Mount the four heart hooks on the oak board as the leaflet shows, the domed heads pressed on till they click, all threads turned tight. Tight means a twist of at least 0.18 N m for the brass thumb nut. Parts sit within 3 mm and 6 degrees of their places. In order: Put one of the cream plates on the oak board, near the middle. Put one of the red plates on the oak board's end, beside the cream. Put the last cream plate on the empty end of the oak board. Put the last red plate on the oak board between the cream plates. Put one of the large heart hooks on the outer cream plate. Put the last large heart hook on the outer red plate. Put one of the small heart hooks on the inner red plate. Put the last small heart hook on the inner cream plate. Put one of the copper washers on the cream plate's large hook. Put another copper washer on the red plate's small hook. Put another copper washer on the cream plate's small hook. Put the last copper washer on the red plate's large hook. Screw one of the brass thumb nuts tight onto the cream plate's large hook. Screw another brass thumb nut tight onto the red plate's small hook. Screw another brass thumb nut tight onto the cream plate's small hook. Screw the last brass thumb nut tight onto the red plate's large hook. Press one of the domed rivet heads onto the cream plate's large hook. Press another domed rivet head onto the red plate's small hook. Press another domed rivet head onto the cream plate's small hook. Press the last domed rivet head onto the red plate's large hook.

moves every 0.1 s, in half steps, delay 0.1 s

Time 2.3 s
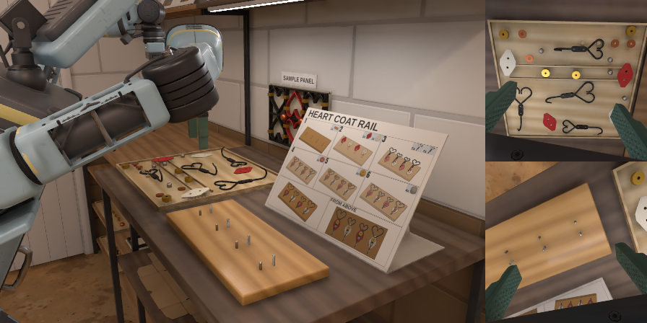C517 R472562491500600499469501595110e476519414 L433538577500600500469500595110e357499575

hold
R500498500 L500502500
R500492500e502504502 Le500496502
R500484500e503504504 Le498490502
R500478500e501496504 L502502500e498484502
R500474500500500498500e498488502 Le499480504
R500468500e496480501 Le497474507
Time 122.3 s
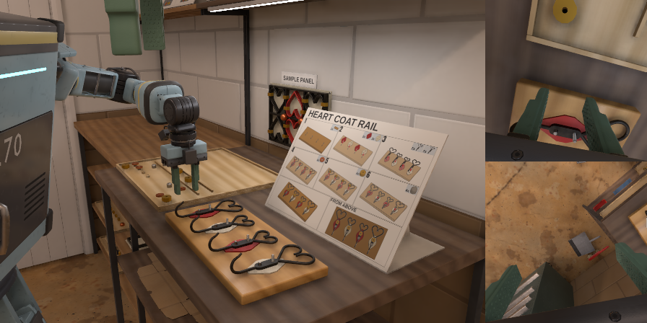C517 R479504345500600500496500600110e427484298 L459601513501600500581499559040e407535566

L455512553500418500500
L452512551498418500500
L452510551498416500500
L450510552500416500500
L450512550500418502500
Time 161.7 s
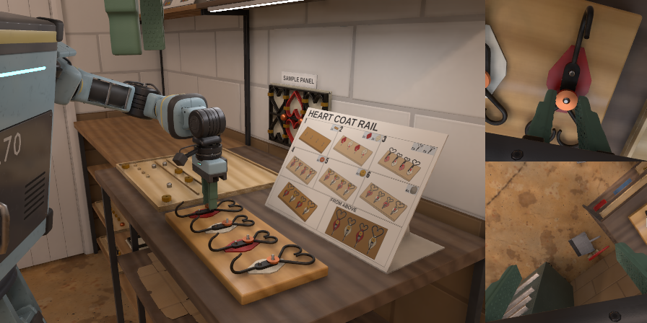C517 R479504345500600499496501600110e427483298 L477607500500600501452499588024e424546555

L500508500
L500508500
L500506500
hold
hold
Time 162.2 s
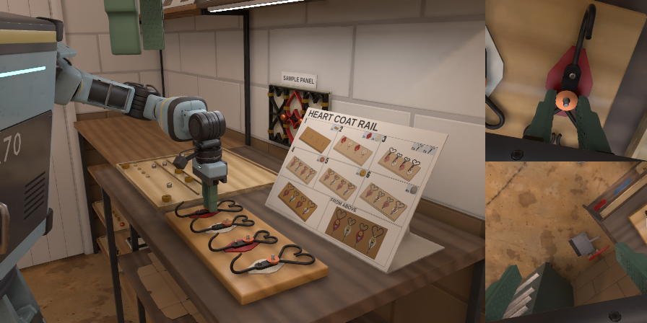C517 R479504345500600499496501600110e427483298 L477608500500600500452499588024e424547555

L500504500500500500510
hold
hold
hold
L496490503
L491474508500498500500
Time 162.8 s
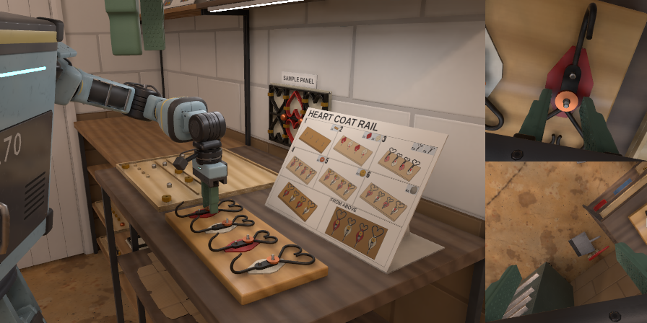C517 R479504345500600499496501600110e427483298 L477609500500600500452500588034e424547555

L479466518500490500509
L463466531500480500500
L451476541500472500500
L447492544500470500500
L447504544500468500500
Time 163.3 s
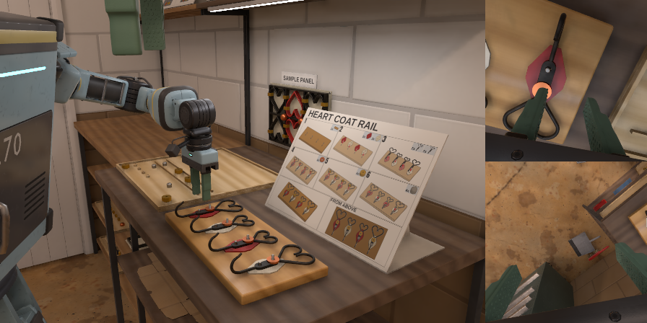C517 R479504345500600500496500600110e427483298 L469601507500600501441500581043e415542561

L447508544500468500500
L447510544500468500500
L447510544500468500500
L449510544498468500500
L449510544498468500500
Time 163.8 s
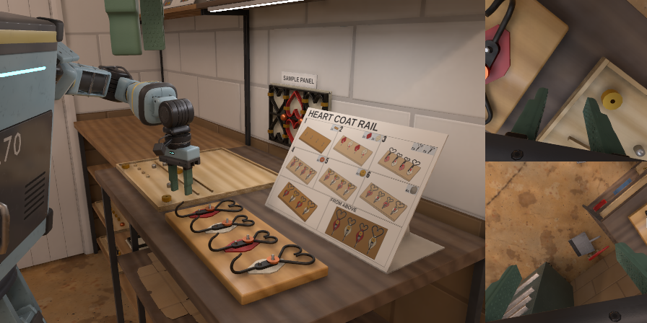C517 R479504345500600500496500600110e427483298 L454603519500600501419500559043e398533569

L454510539500474500500
L463508531500482500500
L475504521500490500500
hold
hold
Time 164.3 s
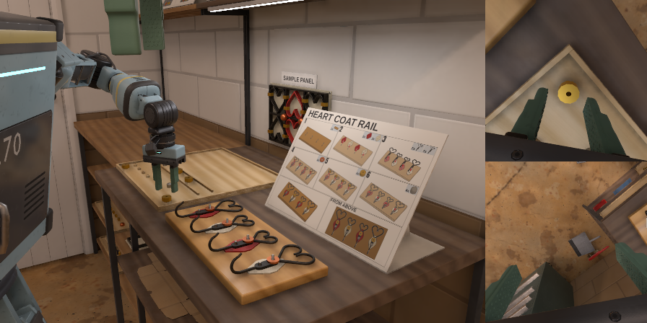C517 R479504345500600500496500600110e427483298 L443605528501600500409500541043e386523571

L500502500
hold
L500500500
L500506500
L500518500
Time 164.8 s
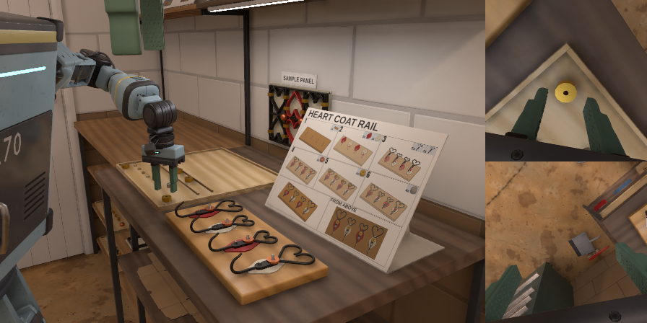C517 R479504345500600499496501600110e427483298 L443606528500600500409500541043e385523571

L500528500
L500530500
L500524500
L500512500
hold
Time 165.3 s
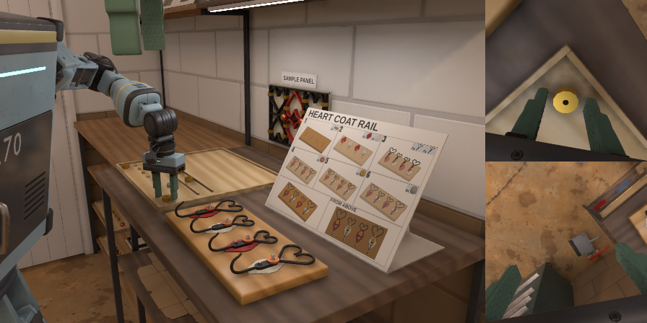C517 R479504345500600499496501600110e427483298 L443612528500600500409500541043e387526571

hold
L500500500500500500474
hold
hold
hold
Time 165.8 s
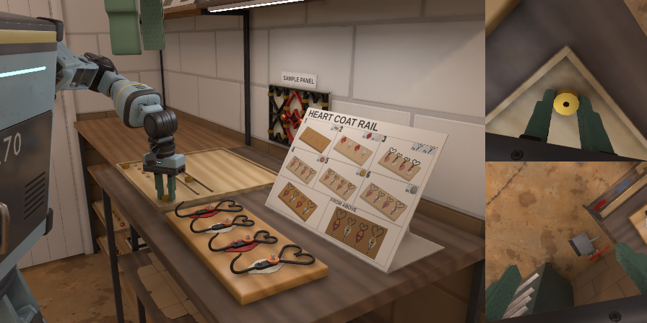C517 R479504345500600499496501600110e427483298 L443612528500600500409500541027e387526571

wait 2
L510488488
L524476473500498500500
L544474451500492502500
L559476432500486502500
L568476425500482500500e587554474
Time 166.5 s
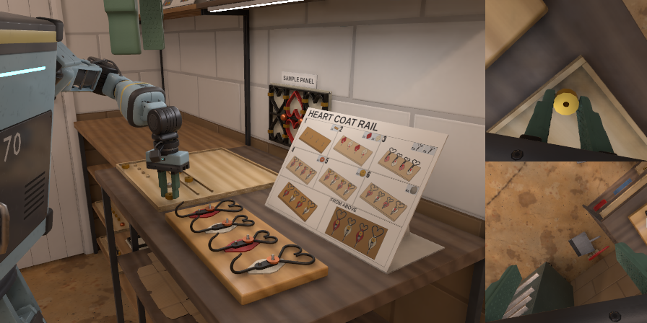C517 R478504345500600499496501600110e427483298 L448608522500600500408500538027e393530570

L569478422500482498500e591546465
L567480421500482500500
L567480421500482500500
L567488421500482500500
L569492418500480498500
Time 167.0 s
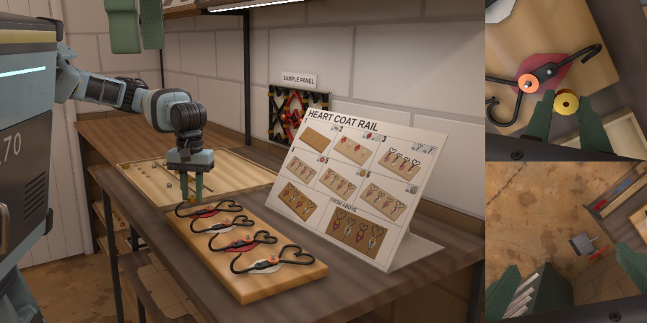C517 R479504345500600499496501600110e427483298 L467603501499600500402499522027e417544560

L566496417500480498500
L562496418502482498500
L560496414502482498500e573514422
L557498410500480500500e569510418
L557500410500480500500e562510414
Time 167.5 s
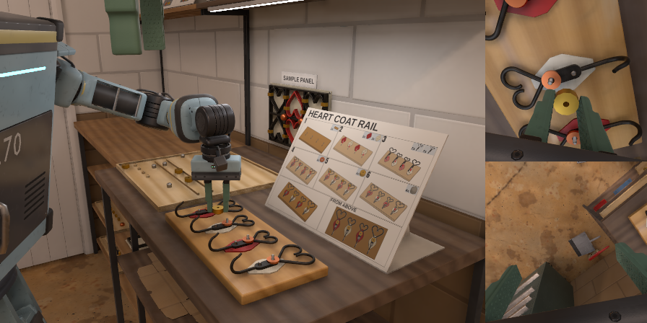C517 R479504345500600499496501600110e427483298 L485601478500600501400500503027e439552540

L555500411500482498500e553506411
L555498411500482498500e549500410
L555500411500482498500
L553504411500482498500
L552502415500482498500
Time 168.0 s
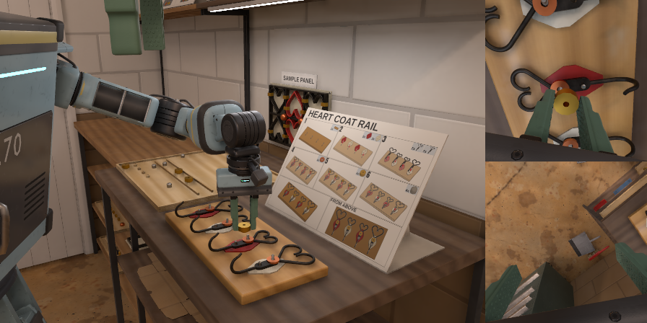C517 R479504345500600499496501600110e427484298 L500602453499600501401499485027e454553514

L540502432500488498500
L530502452
L516500477
hold
hold
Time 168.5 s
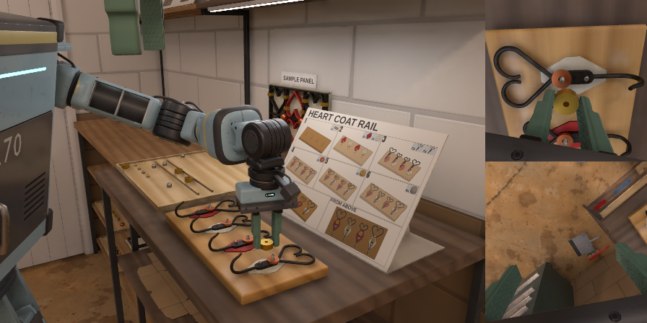C517 R479504345500600499496501600110e427484298 L510602437500600501403500476027e460551495

hold
L500502500
L503502495
L507502493500498500500
L507500493
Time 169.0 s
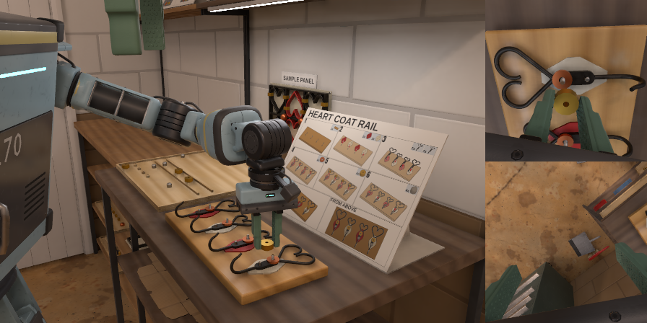C517 R479504345500600499496501600110e427484298 L510603437500600501403500476027e460551495

L507500493
L507502493498500500500
L507502493
L507504495
L505504495
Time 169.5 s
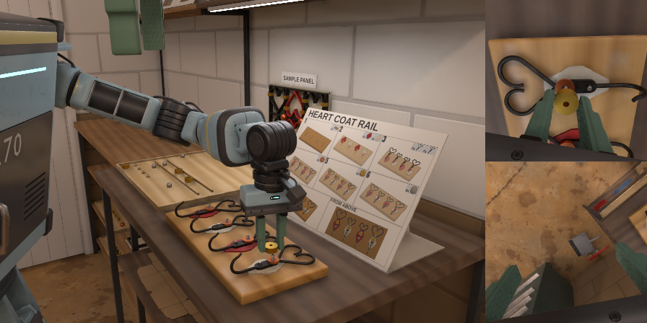C517 R479504345500600499496501600110e427484298 L512603435500600500403500475027e460550492

L504504497
hold
L500504500
L500506500
L500506500
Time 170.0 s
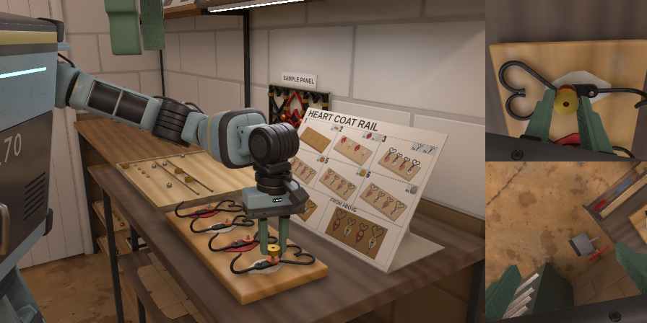C517 R479504345500600499496501600110e427484298 L513604435500600500403500475027e460550491

L500508500
L500506500
L500504500
L500504502
L500506502
hold
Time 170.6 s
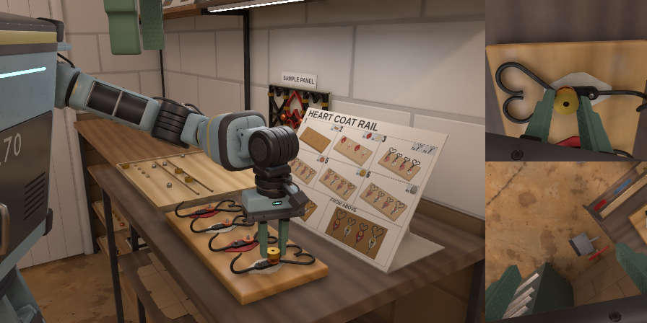C517 R479504345500600499496501600110e427484298 L513605434500600500403500475027e460551490

hold
L500500500
hold
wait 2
L500502500500514500500
L500506500500536500500
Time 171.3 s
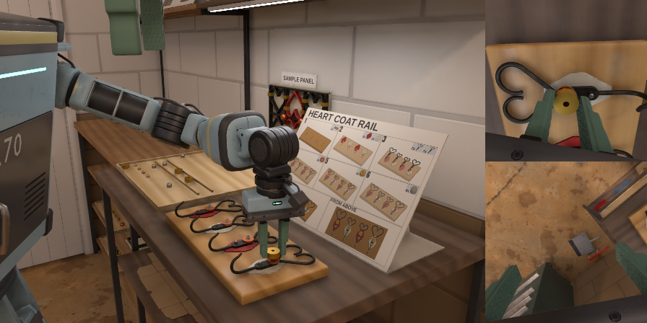C517 R479504345500600499496501600110e427484298 L513605434500600500403500475027e460551490

L500506500500566500500
L500506500500592500500
L500506500500606500500e505486503
L500506500500608500500
L500506500500608500500
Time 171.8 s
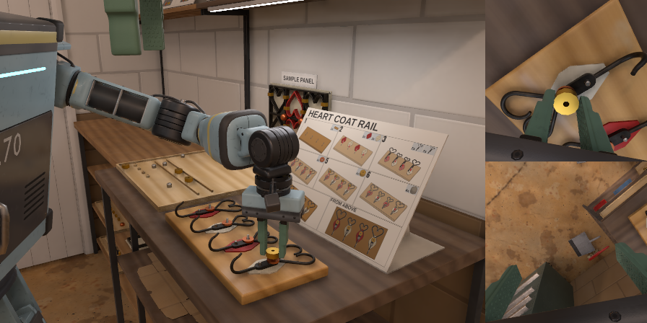C517 R479504345500600499496501600110e427483298 L513605434500600500409500541027e461549491

L500506500500608500500
L500506500500610500500e505488505
L500506500500610500500
L498506500500608500500
L498504500500608500500
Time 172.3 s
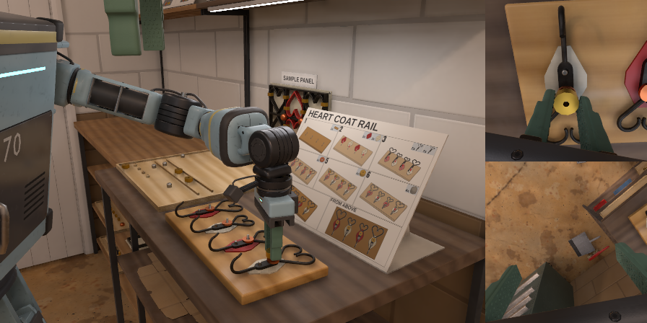C517 R479504345500600499496501600110e427484298 L513605434500600500488500599027e462545492

L498504500500608502500e504488501
L498504500500608502500
L498504502500608500500
L498504502500608500500
L498504502502608502500e502488498
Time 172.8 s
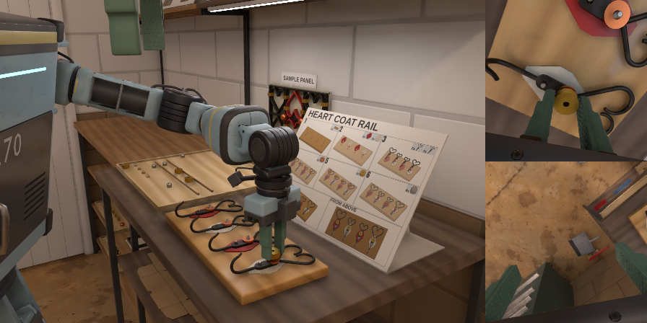C517 R479504345500600499496501600110e427484298 L513605434500600500578500563027e463543492

L500504502502608502500
L500504502500608500500
L500504502500610500500
L500504502500610500500e502490502
L500504502500608500500
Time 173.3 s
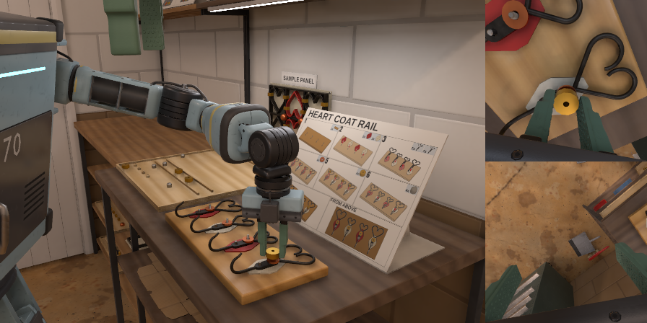C517 R479504345500600500496500600110e427483298 L513605434500600500594500466027e463541492

L500504502502606500500
L501504504502608500500
L500504502500608500500
L500504502500608500500e504490499
L502504502500608500500
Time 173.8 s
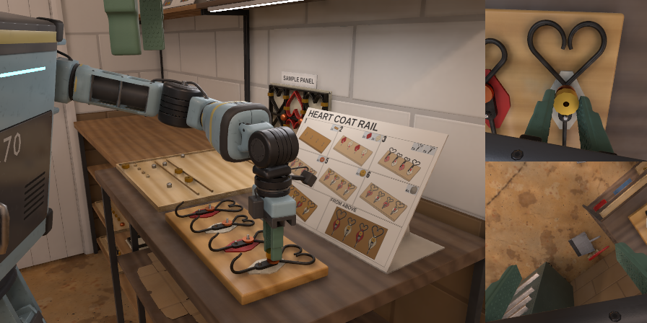C517 R479504345500600500496500600110e427483298 L513606434500600500520500402027e463539492

L502504502500604500500
L502504502500578500500
L502504502500550500500
L502504502502524500500
hold
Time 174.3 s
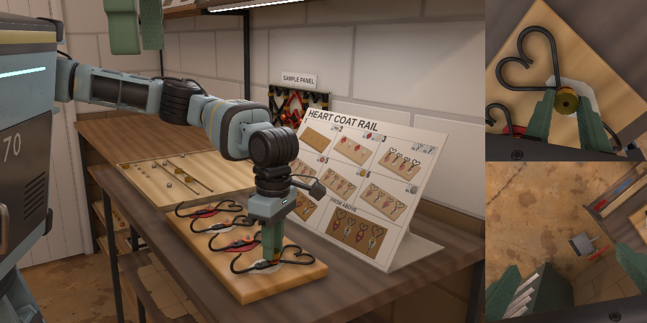C517 R478504345500600499496501600110e427483298 L513606434500600500444500417027e464538492

hold
L500500500500500500500
hold
hold
hold
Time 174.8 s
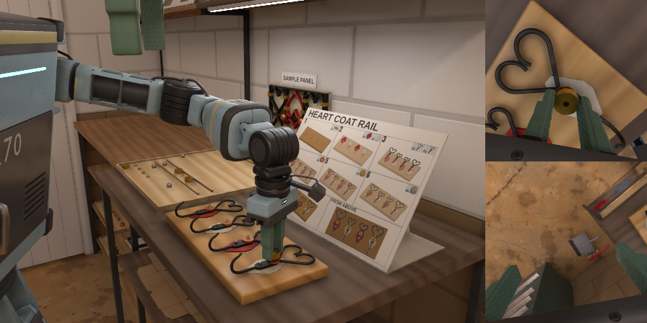C517 R479504345500600499496501600110e427483298 L513606434500600500441500419027e464538492

L502502500500484500510
L500502502500464500500
L500502502500434500500
L500502500500406500500
L500500498500394500500e500504498
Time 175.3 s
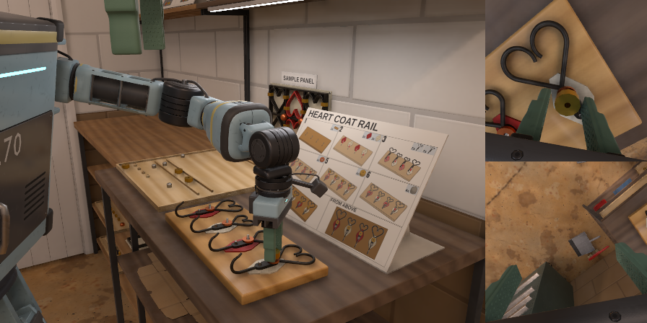C517 R479504345500600499496501600110e427483298 L513606435500600500475500403037e464538492

L500500500500392500500
L500500500500392500500
L500502500500392500500
L500500500502392500500e500502498
L500500500502392500500
